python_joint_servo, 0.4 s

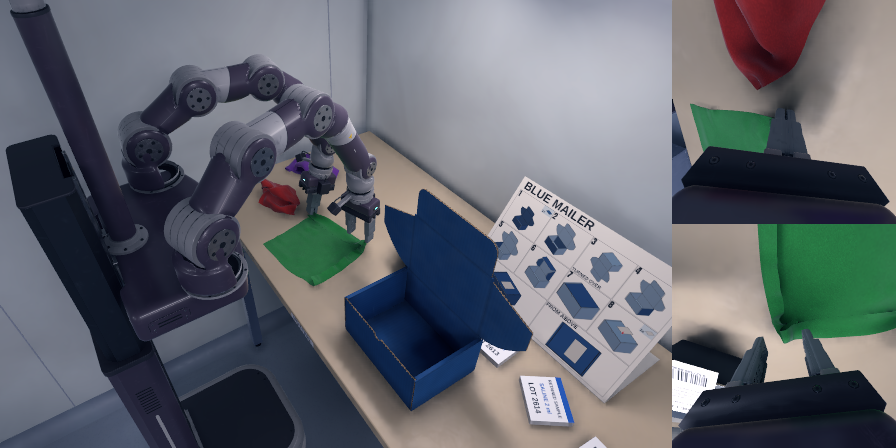R joints -17 48 25 75 0 31 -1, 494 -55 61, 1 0 -100, -32 95 0, 50. L joints -5 56 23 72 2 44 -86, 455 147 23, -27 0 -96, 96 0 -27, 2. Torso joints 805. Base. Camera -64 -870 951, 38 65 -66, 85 -53 -3
right.servo_j([-0.302, 0.833, 0.442, 1.317, -0.006, 0.543, -0.022])
right.gripper.move(0.050)
left.servo_j([-0.095, 0.982, 0.403, 1.261, 0.029, 0.762, -1.505])
left.gripper.move(0.002)
torso.move(0.805)
base.move(0.000, 0.000, 0.000)

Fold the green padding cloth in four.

right.servo_j([-0.297, 0.667, 0.454, 1.445, -0.003, 0.576, 0.185])
left.servo_j([-0.095, 0.980, 0.403, 1.262, 0.029, 0.760, -1.504])
left.gripper.move(0.003)
